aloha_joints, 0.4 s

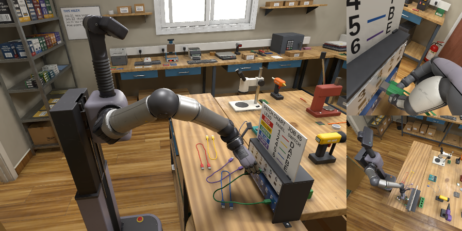R joints 131 30 22 93 76 60 -20, 607 -299 166, 52 0 -85, 0 -100 0, 4, tips 13 27 104, 13 49 105, 6 38 52, -8 36 47. Torso joints 835. Base. Camera 251 -867 737, 8 88 -47, 99 -11 -4
[2.292, 0.522, 0.382, 1.623, 1.322, 1.046, -0.350, 0.05, 0.013, 0.027, 0.104, 0.013, 0.049, 0.105, 0.006, 0.038, 0.052, -0.008, 0.036, 0.047, 0.835, 0.000, 0.000, 0.000]

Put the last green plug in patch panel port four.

[2.258, 0.499, 0.398, 1.562, 1.344, 1.045, -0.379, 0.00, 0.015, 0.037, 0.101, 0.015, 0.039, 0.102, 0.006, 0.038, 0.052, -0.008, 0.036, 0.047, 0.835, 0.000, 0.000, 0.000]
